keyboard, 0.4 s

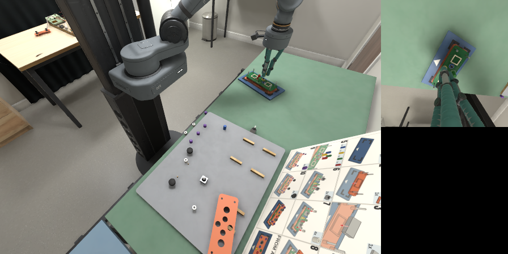R 335 502 719, 0 100 1, 29 0 -96, 11. Base. Camera 572, -4 78 62, 100 5 0

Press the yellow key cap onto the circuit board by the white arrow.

> f4 x5
